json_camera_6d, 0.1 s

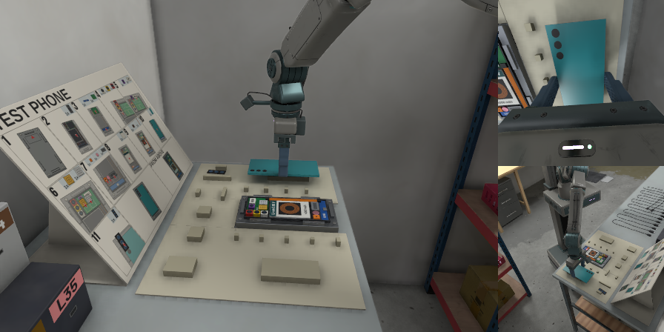R 81 -7 809, 0 90 44, 10 -44 89, 75. Camera 390, -1 -90 -44
{"arm": {"position": [0.081, -0.007, 0.809], "rotation": [-0.995, -0.040, 0.088, 0.096, -0.436, 0.895], "gripper": 0.075}}

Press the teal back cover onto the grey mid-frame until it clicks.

{"arm": {"position": [0.080, 0.000, 0.769], "rotation": [-0.995, -0.039, 0.088, 0.096, -0.436, 0.895], "gripper": 0.065}}
